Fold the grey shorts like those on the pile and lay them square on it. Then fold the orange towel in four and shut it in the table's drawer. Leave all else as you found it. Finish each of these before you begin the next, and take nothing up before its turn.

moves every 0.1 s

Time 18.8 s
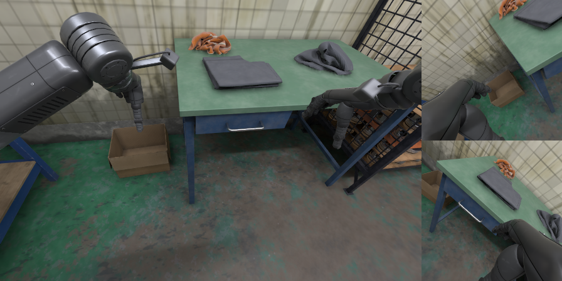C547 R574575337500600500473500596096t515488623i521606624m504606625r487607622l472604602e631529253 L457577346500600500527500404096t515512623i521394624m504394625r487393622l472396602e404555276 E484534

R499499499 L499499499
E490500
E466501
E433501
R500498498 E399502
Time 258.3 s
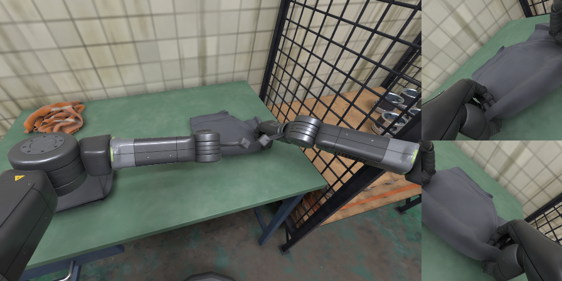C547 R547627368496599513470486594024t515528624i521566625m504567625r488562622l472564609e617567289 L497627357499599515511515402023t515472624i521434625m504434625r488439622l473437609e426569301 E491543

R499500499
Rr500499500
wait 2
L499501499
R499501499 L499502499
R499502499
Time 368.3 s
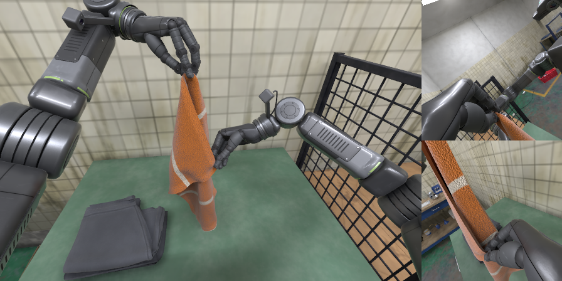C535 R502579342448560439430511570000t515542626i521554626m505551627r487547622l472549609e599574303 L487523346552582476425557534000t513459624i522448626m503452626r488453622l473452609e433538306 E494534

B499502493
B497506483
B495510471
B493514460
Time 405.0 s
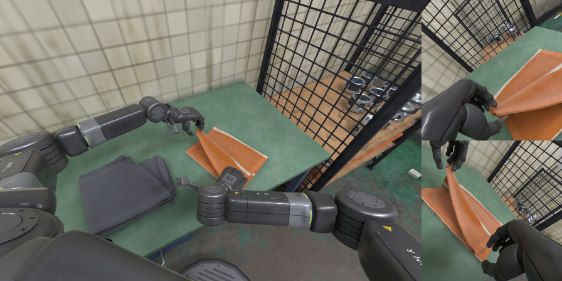C549 R514642324511598518547479586024t515527624i521566625m504566625r488567622l472569609e575595282 L484635384517598512421521443024t515473625i521434626m504434626r488433622l472432609e400583312 E520549

L507500508500499500500
L505506505i500501499m500500499
L503511502
L502513500
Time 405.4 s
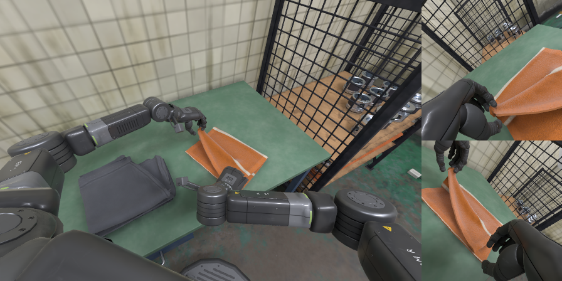C549 R514642324511598518547479586024t515527624i521566625m504566625r488567622l472569609e575595281 L486638386517598512421521442023t515473625i521434625m504434625r488433622l472432609e403585313 E520549

L501511499m501499500
L501507499i501500500
hold
hold
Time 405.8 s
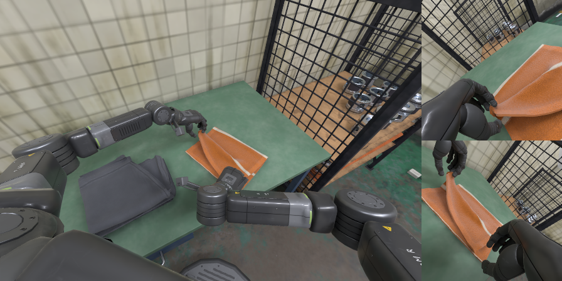C549 R514642324511598518547479586024t515527624i521566625m504566625r488567622l472569609e575595282 L486641387517598512421521442024t515473625i522434625m505433625r488433622l472432609e404587313 E520549

Li500500501
Li499500501
Lm500500501
Li499500500
hold
Lt500498500i500503500m500502500r500502500l500501500
Lt500494500i500506500m500506500r500506500l500505500
Li500506500
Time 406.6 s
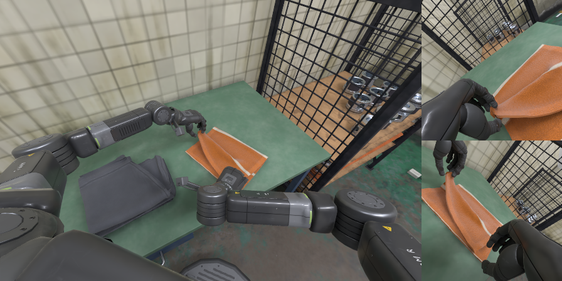C549 R514642324511598518547479586024t515527624i521566625m504566625r488567622l472569609e575595282 L486641387517598512421521442018t515470625i521437626m504437626r488436622l472434609e404587313 E520549

Lt500495500i500507500m500506500r500506500l501505500
Lt500495500i500507500m500506500r500506500l501505500
Lt500495500i500507500m500506500r500506500
Lt500495500i500508499m500506500r500506500l500504500
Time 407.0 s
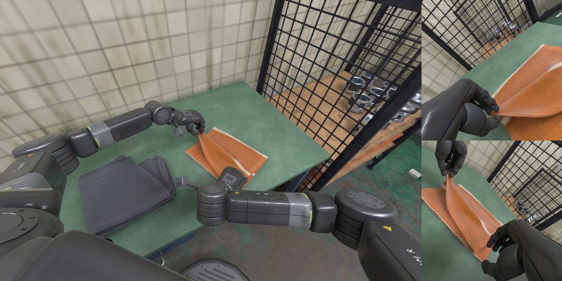C549 R514642324511598518547479586024t515527624i521566625m504566625r488567622l472569609e575595282 L486641387517598512421521442005t515464625i522444626m504444626r488443622l473440609e404587313 E520549

Lt500495500i499508499m500506500r500506500l500504500
Lt500494499i499508498m500506499r500506500l500504500
Lt500493499m500506499r500506500l500504500
Lt500491498i500505498m500502499r500505499l500505500
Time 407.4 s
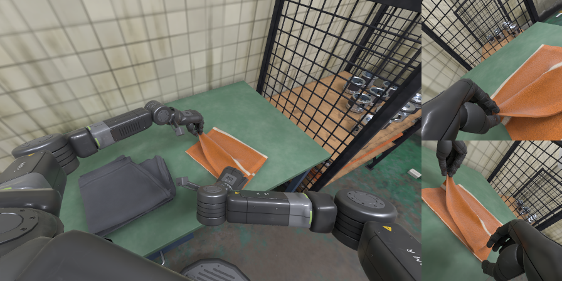C549 R514642324511598518547479586024t515527624i521566625m504566625r488567622l472569609e575595282 L486641387517598512421521442000t515463626i521447626m504449626r488451622l472445609e404587313 E520549

Lt502478492i499513495m500505497l500507500
Lt504464483i498521491m501509495
Lt505459477i496526488m501511494
hold
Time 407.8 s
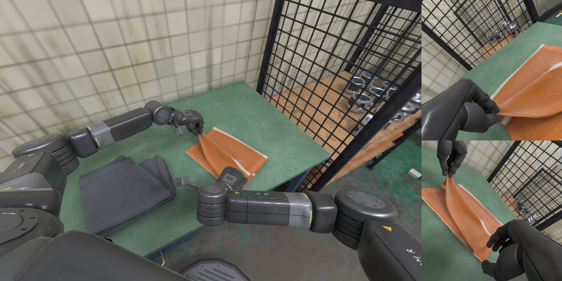C549 R514642324511598518547479586024t515527624i521566625m504566625r488567622l472569609e575595282 L486641387517598512421521442000t515461625i522448626m505450625r488453621l472451609e404587313 E520549

hold
Lt506460477
Lm500511494
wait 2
Lt506460478
hold
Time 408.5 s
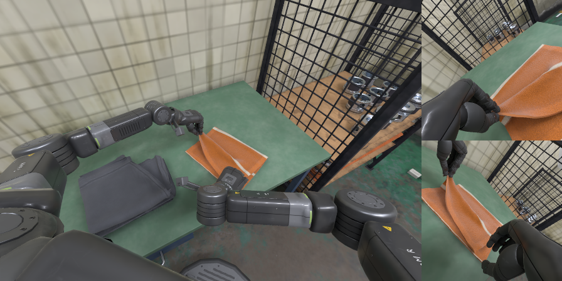C549 R514642324511598518547479586024t515527624i521566625m504566625r488567622l472569609e575595282 L486641387517598512421521442000t515459625i523447626m503452624r488453621l472451609e404587313 E520549

hold
Li496526487
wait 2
L502496499
L505493500
L508489502501500500500
